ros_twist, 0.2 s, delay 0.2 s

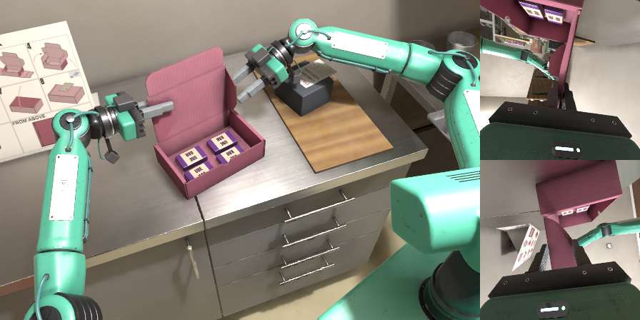R 685 -96 140, 10 91 -40, -99 11 0, 48. L 711 79 179, -8 -98 -16, 100 -8 0, 9. Base. Camera 48 333 786, 54 -36 -76, -60 -80 -4

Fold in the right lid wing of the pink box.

right_twist: {linear: {x: 0.014, y: 0.021, z: 0.020}, angular: {x: 0.00, y: -0.02, z: -0.02}}
right_gripper: {position: 0.008}
left_twist: {linear: {x: 0.000, y: 0.000, z: 0.000}, angular: {x: 0.00, y: 0.00, z: 0.00}}
left_gripper: {position: 0.000}
cmd_vel: {linear: {x: 0.000, y: 0.000}, angular: {z: 0.00}}
